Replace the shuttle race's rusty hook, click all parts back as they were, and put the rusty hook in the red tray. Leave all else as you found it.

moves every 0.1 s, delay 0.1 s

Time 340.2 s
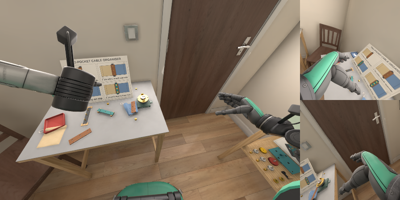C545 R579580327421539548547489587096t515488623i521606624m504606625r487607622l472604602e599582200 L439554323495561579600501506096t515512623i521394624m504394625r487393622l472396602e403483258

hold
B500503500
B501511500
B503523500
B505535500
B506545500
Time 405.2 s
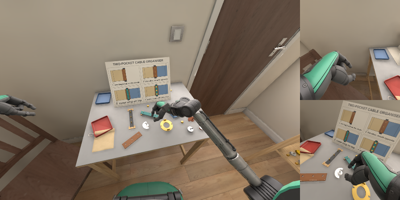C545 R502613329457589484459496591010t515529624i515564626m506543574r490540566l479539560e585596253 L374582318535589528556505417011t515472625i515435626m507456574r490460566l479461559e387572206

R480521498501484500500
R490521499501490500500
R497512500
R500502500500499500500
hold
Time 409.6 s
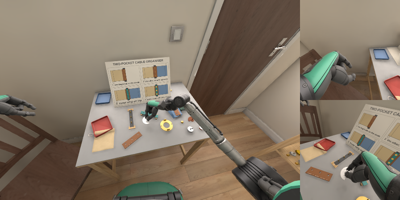C545 R498611331461589477442496582000t515535625i517552626m506543569r490541561l479540555e584593261 L374583318535589528555504417011t515472625i515435626m507456574r490460566l479461559e387572206

R521477511499519499500
R525486513499520500500
R528491515499520500500
R530495516499520499500
R531498516499520499500
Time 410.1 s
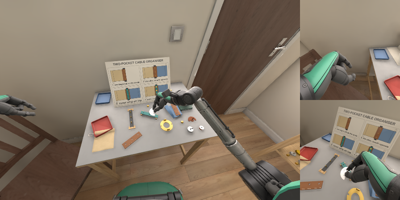C545 R510602338456589490474498596000t515535625i517552626m506543569r490541561l479540555e587593258 L374582318535589528555504417011t515472625i515435626m507456574r490460566l479461559e387572206

R531500517499520499500
R531500517499519499500
R531500517500519499500
R531500517500520499500
R530500516499520499500
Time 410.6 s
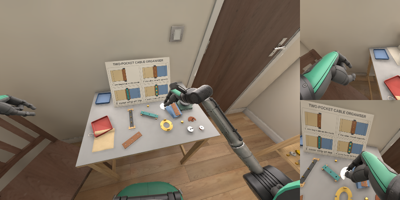C545 R525602347456590504508499600000t515535625i517552626m506543569r490541561l479540555e588593255 L374582318535589528556504417011t515472625i515435626m507456574r490460566l479461559e387572206

R528500515499520500500
R527500515499520500500
R526500515499520500500
R526499515499520499500
R526500515499520499500
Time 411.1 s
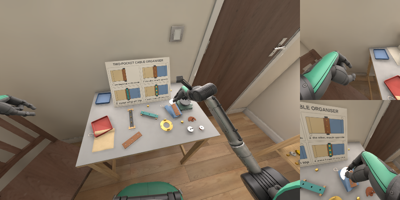C545 R540602356460590518542501591000t515535625i517552626m506543569r490541561l479540555e586594256 L374582318535589528556504417011t515472625i515435626m507456574r490460566l479461559e387572206

R526499515499520500500
R526500514499520500500
R525500514499519500500
R525500515500519500500
R524503514499520499500
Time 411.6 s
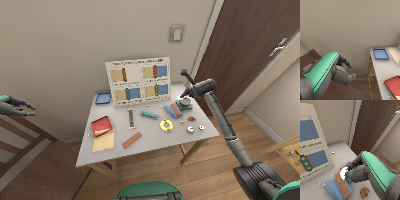C545 R553602364467590529570503571000t515535625i517551626m506543569r490541561l479540555e581594261 L374582318535589528556504417011t515472625i515435626m507456574r490460566l479461559e387572206

R522508513499520499500
R516518509499519500500
R511525506500516500500
R505524502500510500500
R502517501
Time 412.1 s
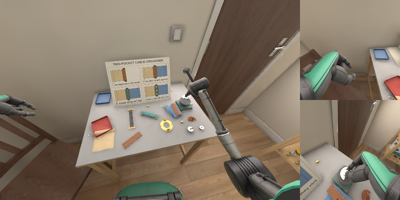C545 R562609369478590536589503546000t515535625i517552626m506543569r490541561l479540555e576595263 L374583318535589528556504417011t515472625i515435626m507456574r490460566l479461559e387572206

R500509500
Rt500506498
hold
hold
hold
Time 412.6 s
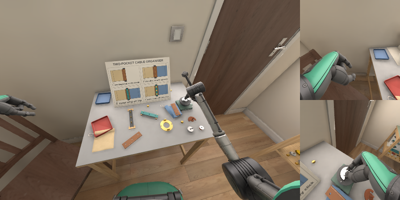C545 R562613370478590537589503545000t515535625i517552626m506543569r490541561l479540555e575595263 L374582318535589528556504417011t515472625i515435626m507456574r490460566l479461559e387572206

R500500500498498500500
R501501501497497500500
R501502502495495500500
R501503503494494500500
R501502503494493500500
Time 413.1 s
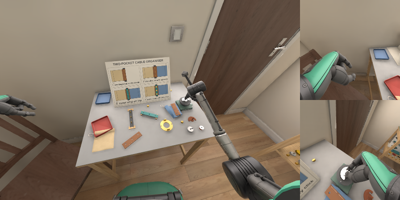C545 R562614370477592531587506549000t515535625i517551626m506543569r490541561l479540555e576594265 L374582318535589528556504417011t515472625i515435626m507456574r490460566l479461559e387572206

R500501502496495500500
R500502500498497500500
R500502500
R500502501
R499500502
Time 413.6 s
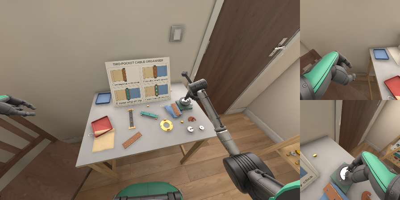C545 R562615370475594525584508554000t515535625i517551626m506543569r490541561l479540555e577593266 L374582318535589528556504417011t515472625i515435626m507456574r490460566l479461559e387572206

R499500503
R499500503
R500501500504500501500
R501503497509500502500
R502504496512500503500
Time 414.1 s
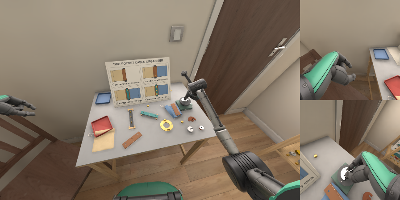C545 R562615371474593528584507554000t514535625i517551626m506543569r490541561l479540555e577594264 L374583318535589528556504417011t515472625i515435626m507456574r490460566l479461559e387572206

R502504496512500503500e508508477
R501504497508500502500e507504485
hold
R500502500
hold
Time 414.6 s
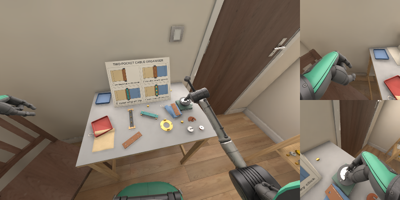C545 R562616370471587540583502555000t514535625i517551625m506543569r490541561l479540555e579596258 L374583318535589528556505417011t515472625i515435626m507456574r490460566l479461559e387572206

hold
Rt501505499
Rt500502500i500499500
Rt500499500i500501500
Rt500499500i500502501
Rt500498500i500502501
Rt500498500i499503501
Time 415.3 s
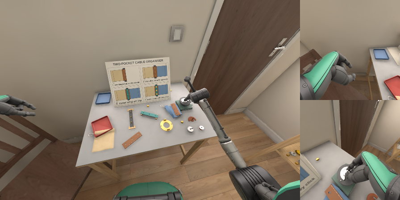C545 R562617370471587540583503555000t514533625i517553626m506543569r490541561l479540555e579596257 L374583318535589528556504417011t515472625i515435626m507456574r490460566l479461559e387572206

Rt500495499i499506500m500500501r500500501l500500501
Rt500491499i498513499m500500503r500500502l500500502
Rt501487500i499519500m500500504
Rt501490500i500515498m500500504r500500502l500500502
Rt501496500i500509499r500500502
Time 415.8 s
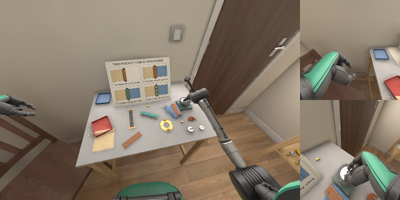C545 R562617370471587540583502555019t515522625i515567626m506543572r490541563l478540557e579596258 L374583318535589528556504417011t515472625i515435626m507456574r490460566l479461559e387572206

Rt500501500r500500502
Rm500500501r500500502l501500501
Rt500501500
R500498500
R500488500l500499501
R501476499
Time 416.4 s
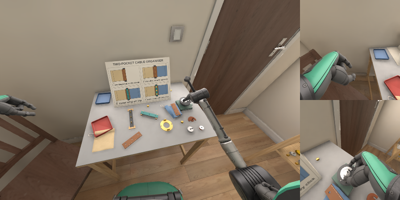C545 R562615370471587540583502555022t515521625i515572625m506543574r490541566l479540559e579596258 L374583318535589528556504417011t515472625i515435626m507456574r490460566l479461559e387572206

R503469492500499500500
R506469482500498499500
R511479468500497499500
R514491457500496499500
R516499451500495499500e524502453
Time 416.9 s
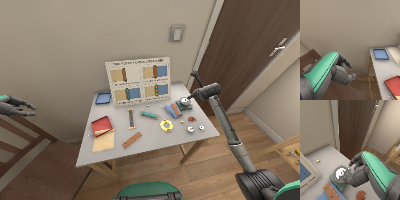C545 R566604359471587539581501558022t515521625i515572625m506543574r490541566l478539560e585596251 L374583318535589528555504417011t515472625i515435626m507456574r490460566l479461559e387572206

R517500450500496499500e524498450
R517501450500496499500
R516504451499496499500
R515514454499496499500
R514524459500497499500
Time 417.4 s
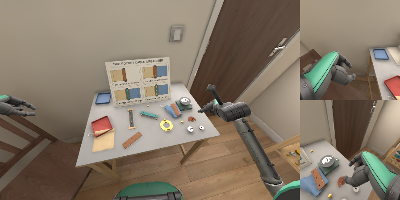C545 R574606334470588537577500564022t515521625i515572625m506543574r490541566l478539560e594594224 L374582318535589528555504417011t515472625i515435626m507456574r490460566l479461559e387572206

R510537469500497499500
R506543480e496492465
R503541491499498500500
R501532497
R500518500500499500500
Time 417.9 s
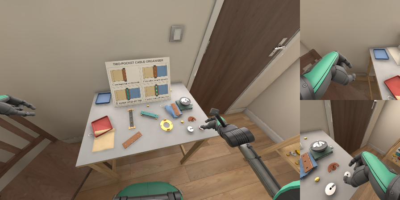C545 R577624325469588535575500567022t515521625i515572625m506543574r490541566l478539560e592591208 L374582318535589528556504417011t515472625i515435626m507456574r490460566l479461559e387572206

R500507499
hold
hold
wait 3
R500499501
hold
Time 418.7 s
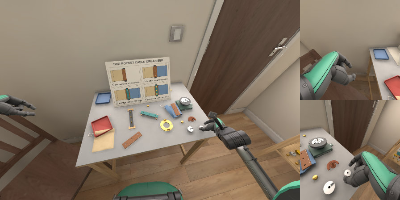C545 R577626325469588536574500567022t515521625i515572625m506543574r490541566l478539560e592591207 L374582318535589528556504417011t515472625i515435626m507456574r490460566l479461559e387572206

hold
hold
R500508499
R500515499
R499513499
hold
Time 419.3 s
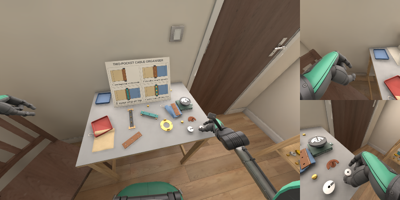C545 R577629325469588535574500567022t515521625i515572625m506543574r490541566l478539560e591592207 L374582318535589528556504417011t515472625i515435626m507456574r490460566l479461559e387572206

hold
hold
R501500500t500506500i500496500
hold
Ri500496500
Rt500504500i500495500
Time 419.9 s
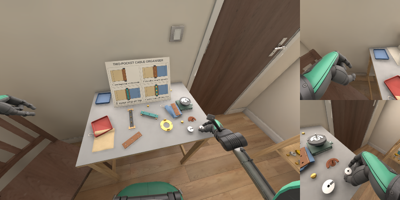C545 R577630325469588536574500567015t515527625i515569625m507543574r490541566l478539560e591592207 L374582318535589528556504417011t515472625i515435626m507456574r490460566l479461559e387572206

Rt500501500i500499500
Rt500506499i500495499m500500499r500500499l501500499
Rt500501500i500499500m499500500r500500501l501500500
Rt500505499i500495499m500500499r500500499
Rt501508498i501491498m500500497r500500497l500500498
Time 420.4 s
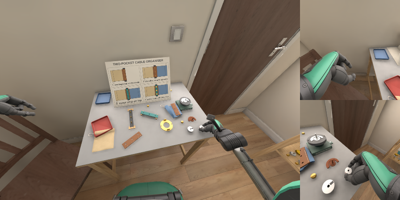C545 R577630325469588536574500567011t515529624i515566625m506543574r490540566l479539559e591592207 L374582318535589528556504417011t515472625i515435626m507456574r490460566l479461559e387572206

Rt501511497i501489497
R501496500m500500497r500500497l501500497
R500491500m500500497r500500497l501501497
R500480500m500500497
R500468500m500500497r500500497l500500498e509496505
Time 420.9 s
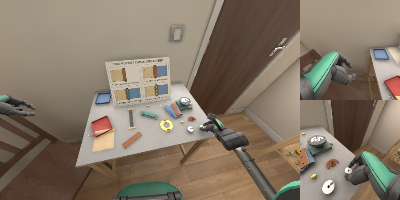C545 R577626325469588536574499567009t515530624i515565625m507543569r490540561l479540555e591592207 L374582318535589528556504417011t515472625i515435626m507456574r490460566l479461559e387572206

R499458504t500509498m500500497r500501497l500500498e512497513
R496454512t500508498i501491498m500500497l500500498e512501525
R492458523i501492498m500500497r500501498l500501498e509506540
R488467534t501507498i501493498r500501498e505508552
R485479543t501506499m500501498l500501499e500507558
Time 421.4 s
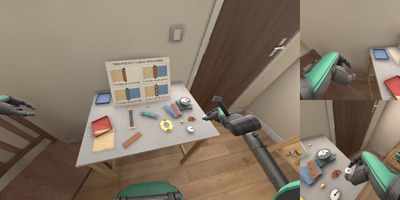C545 R574606333469588536574499567010t515530624i515565625m507544564r490541557l478541552e596593222 L374582318535589528556505417011t515472625i515435626m507456574r490460566l479461559e387572206

R484489548t501505499i501494499m500501500e494505558
R483496550t501506499r500501500e489504555
R482499550t501507498e485502551
R483501550t501506499i501495499l500500501
R483503549t501504499i501496499m500500502r499500501
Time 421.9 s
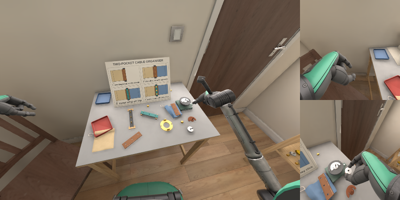C545 R566604358469588535574499567010t515530624i515565625m507544564r490543557l478541552e590594250 L374583318535589528556505417011t515472625i515435626m507456574r490460566l479461559e387572206

R485511541t500502499i500497499m500500503r500499502l501499502
R490520527m500499503r500499503l501499502
R495521513i500498499m500499503r500499503l501499503
R499512504t501506499i501494499
Rt501510498i501490498m500501500r500500499l500501500
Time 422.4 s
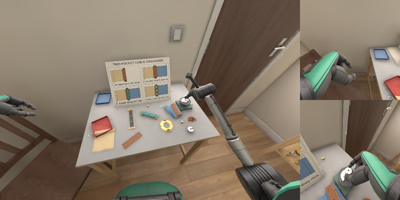C545 R562610370469588535574499567010t515529624i515566625m507543568r490541561l479540555e584594259 L374583318535589528556504417011t515472625i515435626m507456574r490460566l479461559e387572206

R500501499t501511497i501489497m500501498r500501497l500501498
Rm500500497
Rt501508498i502491498m500500497r500501497l500501498
Rt501507498i501493498l500501498
R499502500m500501498
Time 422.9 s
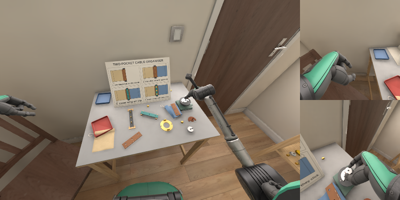C545 R562611370469588536574499567010t515530624i515565625m507544565r490542557l478542552e584594258 L374583318535589528556504417011t515472625i515435626m507456574r490460566l479461559e387572206

R498507499t501506499
R498508499t501507498
Rt501509498i502491498
Rt501510498
Rl500500499
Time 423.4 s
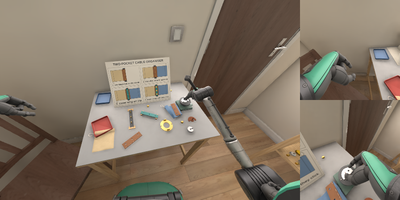C545 R561613370469588536574499567010t515530624i516565625m507545563r490542556l478542552e583595258 L374583318535589528556504417011t515472625i515435626m507456574r490460566l479461559e387572206

hold
R500500500t500508498i500492498m500500499
Rt500506498i500493498l501500500
R500502500t501504499i500495499m500500502r500500501l501499501
R500506500t501503499i501496499m500499503r500499502l501499503
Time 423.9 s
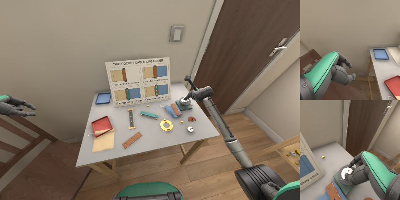C545 R561613370469588536574499567011t515530624i515565625m507545563r490543557l478542551e583595258 L374583318535589528556504417011t515472625i515435626m507456574r490460566l479461559e387572206

R500509500i501497499m500499504r500499503
R500510500m499499504r500499503l500499503
R500507500t500506499i500494499
Rt501510498i501491498m500501500r499500500l501500500
R500500500t501511497i501489497m500501498r499501498l500501498
